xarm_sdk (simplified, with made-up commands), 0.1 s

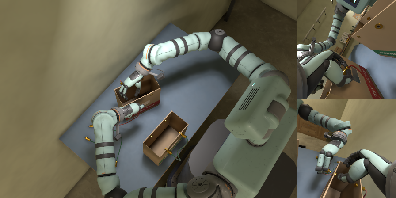R 517 63 212, -19 35 -92, 51 83 21, 32, tips 13 17 104, 18 61 105, 3 62 105. L 470 83 162, 4 -42 -91, 38 85 -37, 2, tips 15 -28 91, 15 -48 91, 5 -38 52. Base. Camera 172 406 1310, 23 -31 -92, -80 -60 0
right.set_servo_cartesian([517.4, 62.9, 211.8, 167.1, -19.5, 153.0])
right.set_gripper_position(335)
right.move_thumb(12.6, 17.4, 104.2)
right.move_index(17.6, 61.4, 105.1)
right.move_middle(3.4, 62.0, 104.9)
left.set_servo_cartesian([470.1, 82.5, 161.8, -157.7, 11.0, 160.2])
left.set_gripper_position(22)
left.move_thumb(14.8, -28.3, 90.9)
left.move_index(15.4, -47.5, 91.5)
left.move_middle(5.4, -38.4, 52.2)
base.move(0.0, 0.0, 0.0)

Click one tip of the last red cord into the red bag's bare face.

right.set_servo_cartesian([517.5, 62.9, 211.8, 167.1, -19.5, 153.0])
right.set_gripper_position(339)
right.move_thumb(12.7, 17.1, 104.3)
right.move_index(17.6, 61.5, 105.0)
right.move_middle(3.4, 62.6, 105.1)
left.set_gripper_position(6)
left.move_thumb(16.0, -36.4, 87.6)
left.move_index(16.9, -38.8, 86.5)
left.move_middle(5.4, -38.4, 52.1)
